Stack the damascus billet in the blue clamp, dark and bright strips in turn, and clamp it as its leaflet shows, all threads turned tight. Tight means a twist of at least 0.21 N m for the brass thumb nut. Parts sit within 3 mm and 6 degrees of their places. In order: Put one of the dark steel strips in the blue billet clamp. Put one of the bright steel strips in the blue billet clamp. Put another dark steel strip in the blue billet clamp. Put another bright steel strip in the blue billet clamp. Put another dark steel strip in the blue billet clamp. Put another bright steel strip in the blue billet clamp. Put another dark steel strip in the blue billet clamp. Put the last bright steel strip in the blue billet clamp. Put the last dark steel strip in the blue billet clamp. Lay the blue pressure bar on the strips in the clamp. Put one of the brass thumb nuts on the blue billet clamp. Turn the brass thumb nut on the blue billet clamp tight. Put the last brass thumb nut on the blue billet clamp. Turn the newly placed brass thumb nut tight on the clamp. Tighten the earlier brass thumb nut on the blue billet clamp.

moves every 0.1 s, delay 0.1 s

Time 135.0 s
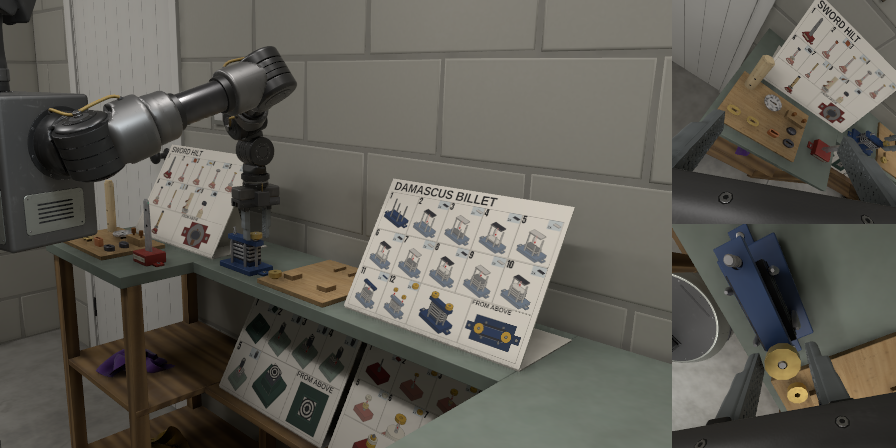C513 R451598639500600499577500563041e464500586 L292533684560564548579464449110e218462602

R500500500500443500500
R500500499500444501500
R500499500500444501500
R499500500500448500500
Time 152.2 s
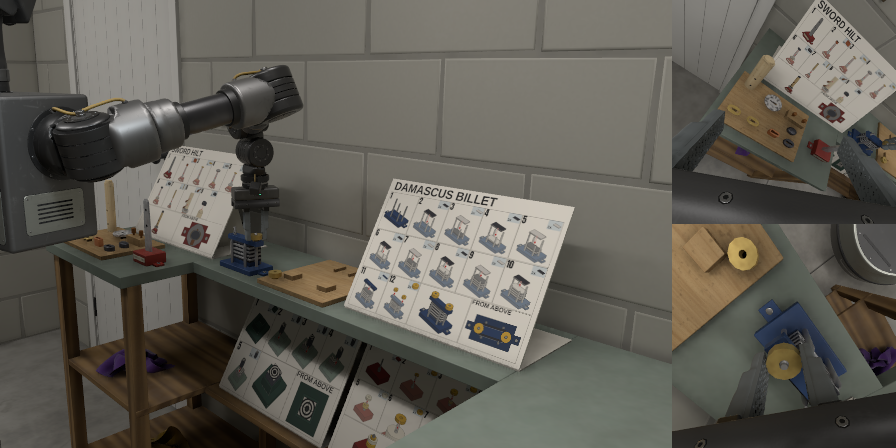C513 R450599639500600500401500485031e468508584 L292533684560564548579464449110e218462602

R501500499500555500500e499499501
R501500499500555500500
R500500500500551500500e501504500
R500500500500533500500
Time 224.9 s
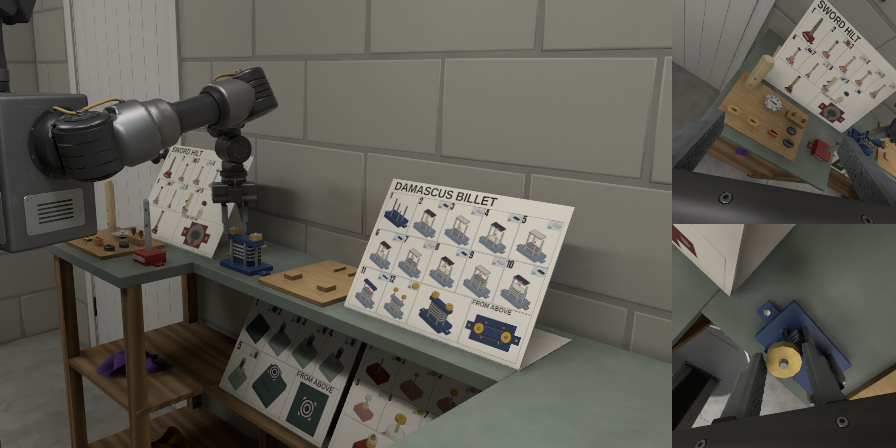C513 R435599655500600500597500524041e453509600 L292533684560564548579464449110e218462602

hold
R500500500500496500500
R500500500500477500500
R500500500500457500500
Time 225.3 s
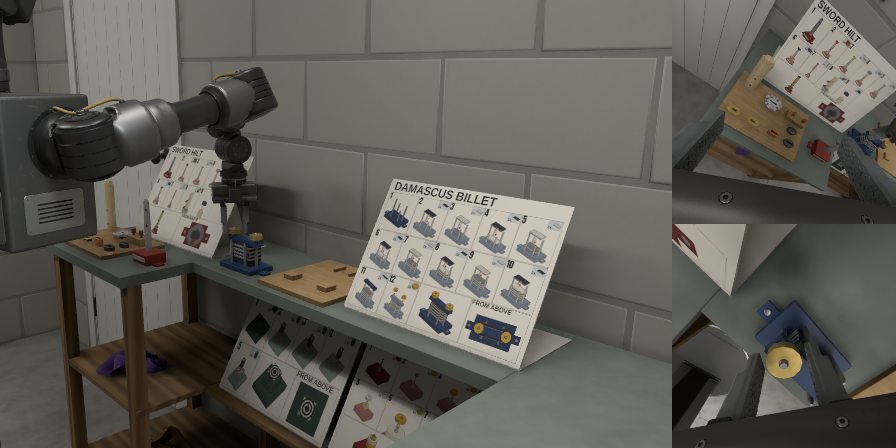C513 R435599655500600500596500529041e453509600 L292533684560564548579464449110e218462602

R499500500500446500500e492485502
R500500500500444500500
R500499500500445500500
R500499500500444500500
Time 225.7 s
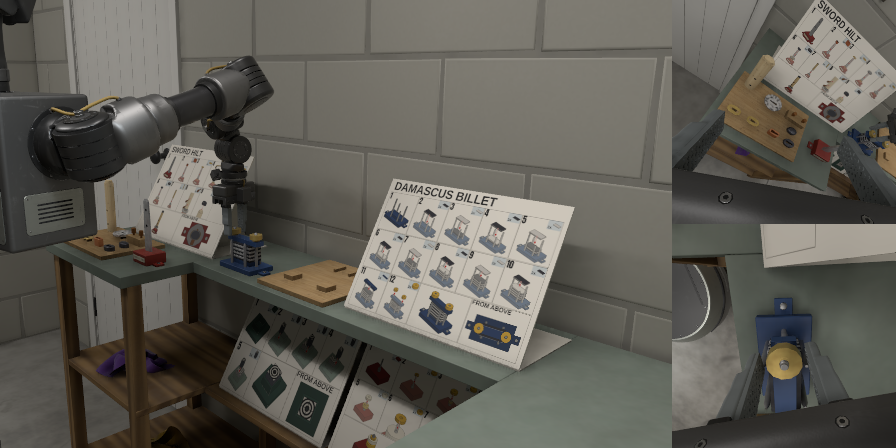C513 R435599655500600500539500592041e450503601 L292533684560564548579464449110e218463602

R500500500500444500500
R500500500500447500500
R500500500500466500500
hold
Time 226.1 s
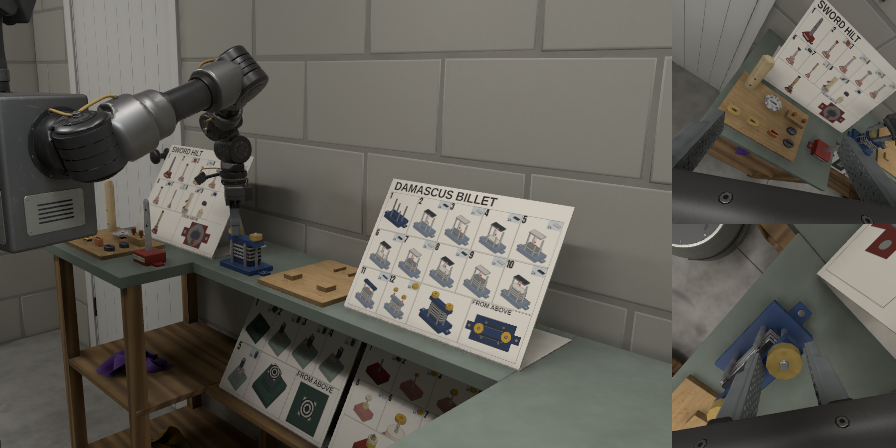C513 R435599655500600500471500596041e447499601 L292533684560564548579464449110e218462602

hold
hold
R500500500500500500460
hold
hold
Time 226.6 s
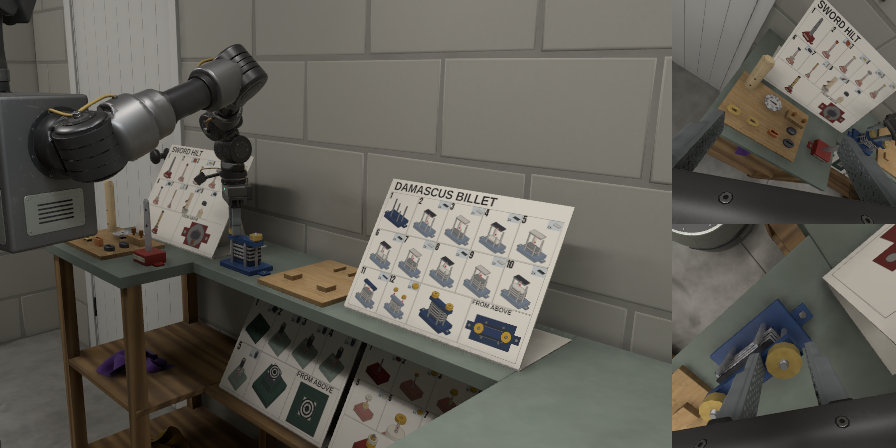C513 R435599655500600500469500595031e447498601 L292533684560564548579464449110e218463602

hold
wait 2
R500500500500510500500
R500500500500527500500
R500500500500541500500
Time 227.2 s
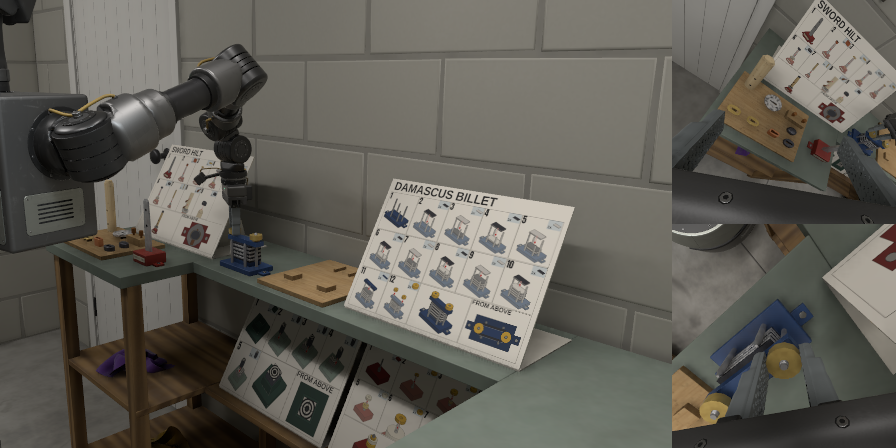C513 R435599655500600500477500597031e447500601 L292533684560564548579464449110e218463602

R501500500500546500500
R501500500500546500500
R500500500500544500500
R500500500500535500500
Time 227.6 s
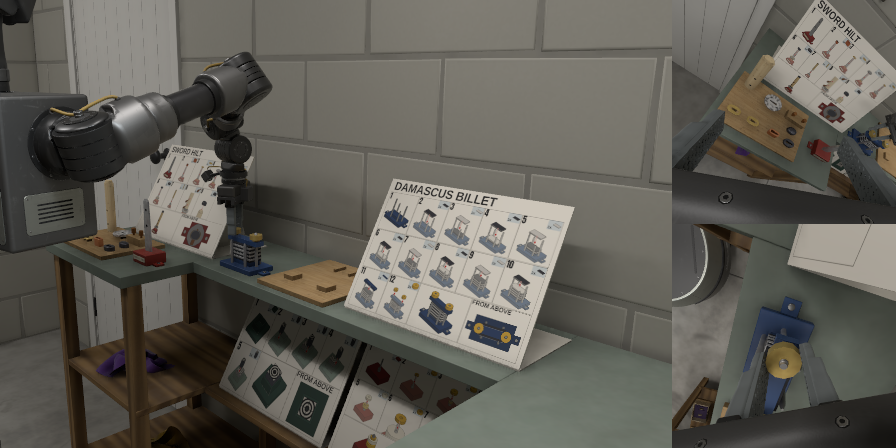C513 R435599655500600500532500595031e450503601 L292533684560564548579464449110e218463602

R500500500500519500500
hold
hold
hold
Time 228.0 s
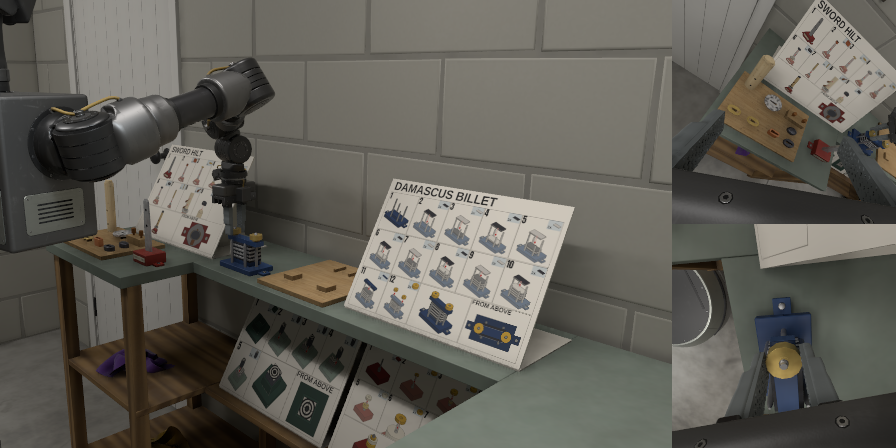C513 R435599655500600500561500579031e451505600 L292533684560564548579464449110e218463602

hold
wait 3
R500500500500511500500
R500500501500521500500
R500500501500517500500
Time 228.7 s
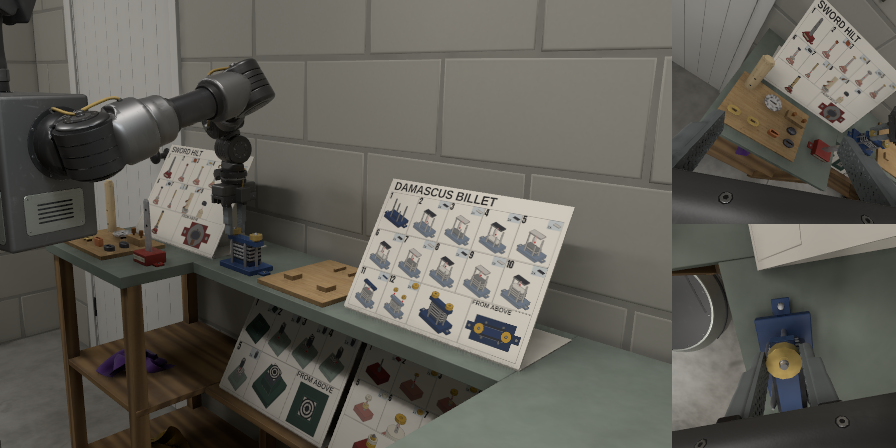C513 R435599655500600500571500570031e451506600 L292533684560564548579464449110e218463602

R500500500500508500500
hold
hold
R500500500500502500515
hold
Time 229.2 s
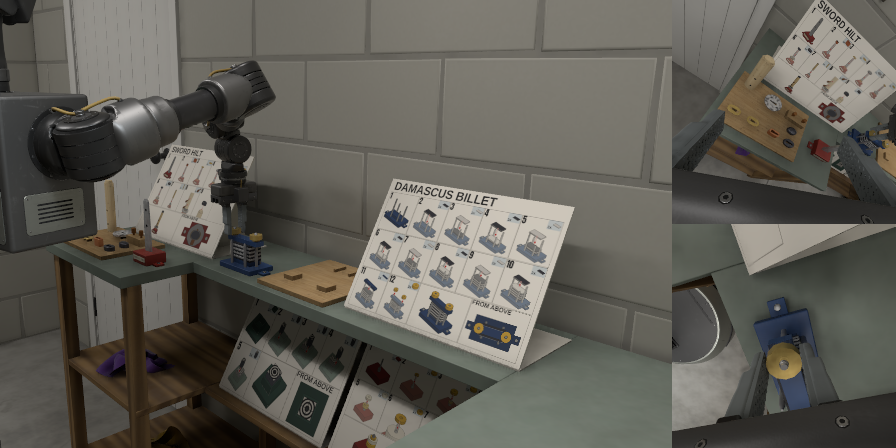C513 R435599655500600500575500566031e451506600 L292533684560564548579464449110e218463602

hold
hold
hold
hold
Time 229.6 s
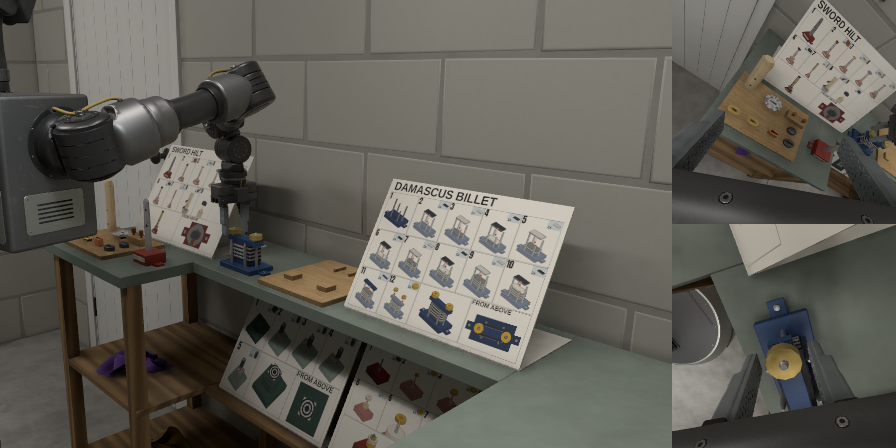C513 R435599656500600500576500565046e451506600 L292533684560564548579464449110e218463602

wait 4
R500495499
R501490499
R503485497
R506484493
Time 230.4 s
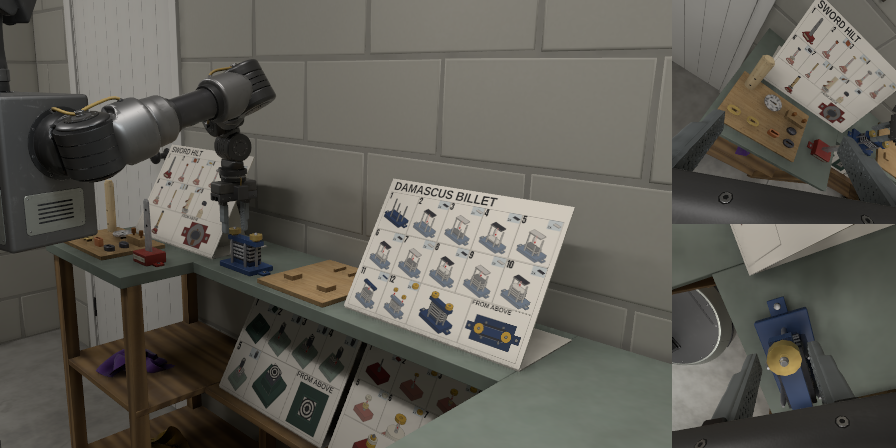C513 R435597655500600500576500565046e452505600 L292533684560564548579464449110e218463602

R514488485
R522495477
R528499472
R528500471
